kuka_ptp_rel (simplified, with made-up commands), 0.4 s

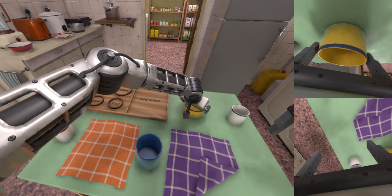R joints 137 81 -123 123 -77 97 -130, 330 -340 198, 0 0 -100, 15 99 0, 110. L joints 92 -11 -119 58 80 -39 49, 563 -154 40, 47 -32 -82, 56 83 0, 110. Torso joints 372. Base. Camera 123 14 452, 74 13 -67, 17 -99 0

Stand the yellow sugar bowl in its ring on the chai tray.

R: PTP_REL {A1 0.09, A2 -0.12, A3 0.08, A4 -0.10, A5 0.16, A6 0.12, A7 0.02}
L: PTP_REL {A1 -0.06, A2 -0.04, A3 -0.06, A4 -0.03, A5 -0.01, A6 0.03, A7 0.05}
L: GRIP(70.0)
SET_torso({t1 -1.1})
